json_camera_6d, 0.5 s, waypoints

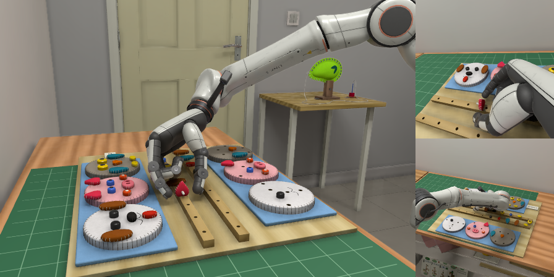R -52 98 710, 21 87 -45, -95 7 -30, 23, tips 21 36 176, 22 98 178, 9 62 105, -14 57 94, -30 56 85. Base. Camera 321, 1 -96 -26
{"arm": {"position": [-0.052, 0.098, 0.710], "rotation": [0.225, -0.488, -0.843, -0.952, 0.075, -0.297], "gripper": 0.023, "thumb": [0.021, 0.036, 0.176], "index": [0.022, 0.098, 0.178], "middle": [0.009, 0.062, 0.105], "ring": [-0.014, 0.057, 0.094], "little": [-0.030, 0.056, 0.085]}, "base": [0.000, 0.000, 0.000]}

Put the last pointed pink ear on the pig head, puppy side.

{"arm": {"position": [-0.053, 0.097, 0.713], "rotation": [0.194, -0.483, -0.854, -0.966, 0.056, -0.251], "gripper": 0.021, "thumb": [0.021, 0.038, 0.176], "index": [0.022, 0.096, 0.178], "middle": [0.008, 0.062, 0.105], "ring": [-0.014, 0.057, 0.094], "little": [-0.030, 0.056, 0.084]}, "base": [0.000, 0.000, 0.000]}
